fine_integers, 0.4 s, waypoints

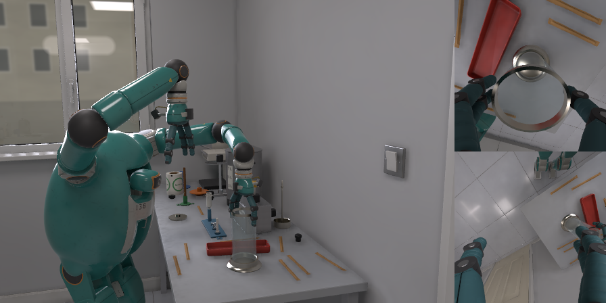R 380 -220 441, 0 0 -100, 0 100 0, 126, tips 0 -75 146, 12 74 147, -12 74 147. L 503 48 177, -1 0 -100, 76 -65 -1, 98, tips 0 58 145, 12 -57 147, -12 -57 147. Base. Camera 840 -1266 614, -28 95 -15, 96 29 -2
38045,-22014,44117,-3,31399,26,12610,0,-7489,14558,1151,7364,14674,-1151,7364,14674,50340,4810,17728,-28513,-13045,72,9807,0,5829,14509,1151,-5691,14650,-1152,-5686,14664,0,0,0

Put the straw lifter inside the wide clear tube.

38037,-22017,44143,-2,31393,26,12610,0,-7487,14560,1151,7360,14675,-1152,7360,14675,50330,4802,19721,-28516,-13043,67,9887,0,5857,14504,1152,-5731,14645,-1151,-5684,14670,4,-5,-2
